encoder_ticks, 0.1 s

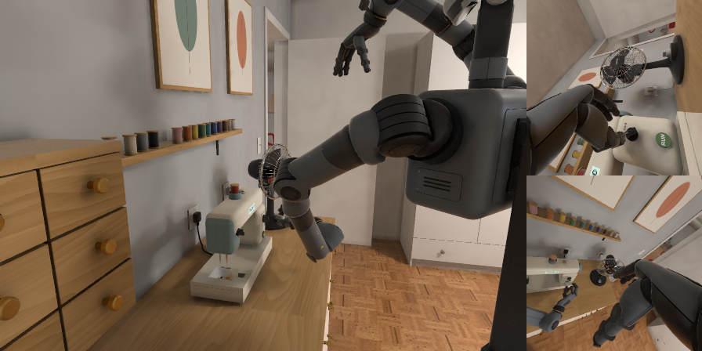R joints 128 60 -71 92 -80 98 -117, 438 -5 681, 0 0 -100, 100 0 0, 96, tips 17 -13 122, 29 106 124, 6 107 125, -18 107 121. L joints 59 26 -115 69 -32 -92 90, 646 109 165, 77 61 -18, -58 57 -58, 31, tips 17 -23 123, 26 -70 125, 6 -70 124, -13 -40 67. Torso joints 847. Camera -319 765 585, 84 -50 -22, -51 -86 -1
3507,2728,1235,3099,1133,3161,711,96,17,-13,122,29,106,124,6,107,125,-18,107,121,2724,2349,734,2829,1680,1006,3068,31,17,-23,123,26,-70,125,6,-70,124,-13,-40,67,847

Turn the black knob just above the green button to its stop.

3506,2729,1235,3100,1133,3161,711,96,17,-13,122,29,106,124,6,107,125,-18,107,121,2719,2342,729,2814,1675,1007,3070,31,17,-23,123,26,-70,125,6,-70,124,-13,-40,67,847
